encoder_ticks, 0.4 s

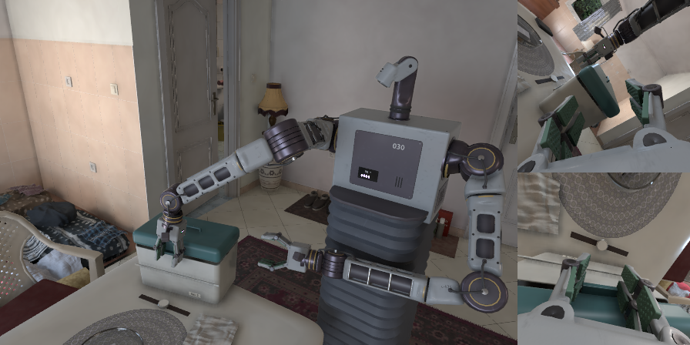R joints 103 -14 127 89 75 48 -84, 569 -531 892, 7 -14 -99, 29 -94 16, 55. L joints 34 20 -86 103 -75 -12 3, 376 -264 935, 32 -95 0, -27 -9 96, 80. Torso joints 393. Camera 1217 334 1612, -74 -56 -36, -61 79 3
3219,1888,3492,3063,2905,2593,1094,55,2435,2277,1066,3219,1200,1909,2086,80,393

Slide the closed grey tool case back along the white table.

3170,1886,3477,3013,2865,2611,1156,45,2436,2275,1067,3215,1199,1911,2088,80,393
